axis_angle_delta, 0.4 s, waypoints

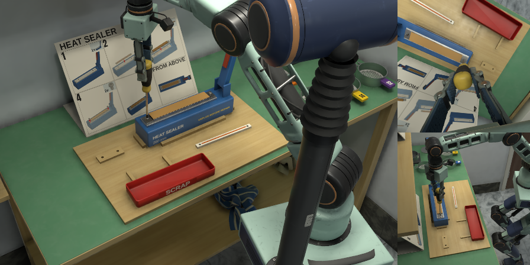R 562 269 1020, 0 -1 -100, -82 57 0, 31. Camera -561 508 1806, 70 -25 -66, -32 -95 2

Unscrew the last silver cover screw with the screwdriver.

position: 0.0 0.0 -0.4; rotation: 0.02 -0.01 1.00 10.4; gripper: 0.0
